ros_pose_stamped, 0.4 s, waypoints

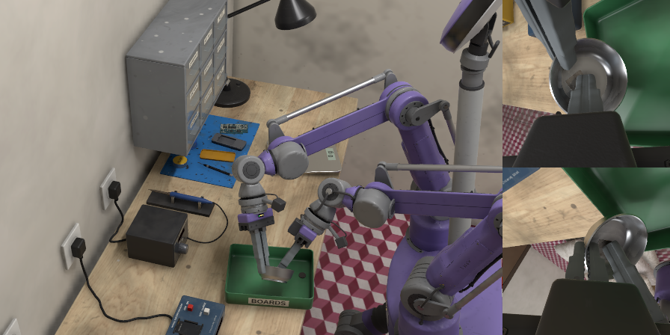R 330 243 129, -33 51 -80, -58 -77 -25, 4. L 297 227 107, 42 50 -76, 7 -85 -52, 0. Camera 124 1347 1367, 17 -75 -64, -97 -25 4
right_pose: {position: {x: 0.3298, y: 0.2432, z: 0.1290}, orientation: {x: -0.910, y: 0.265, z: 0.240, w: 0.209}}
right_gripper: {position: 0.0037}
left_pose: {position: {x: 0.2966, y: 0.2275, z: 0.1073}, orientation: {x: -0.937, y: 0.025, z: -0.218, w: 0.271}}
left_gripper: {position: 0.0000}

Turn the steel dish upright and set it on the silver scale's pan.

right_pose: {position: {x: 0.3302, y: 0.2414, z: 0.1290}, orientation: {x: -0.938, y: 0.281, z: 0.188, w: 0.075}}
right_gripper: {position: 0.0002}
left_pose: {position: {x: 0.2980, y: 0.2218, z: 0.1073}, orientation: {x: -0.963, y: -0.024, z: -0.232, w: 0.139}}
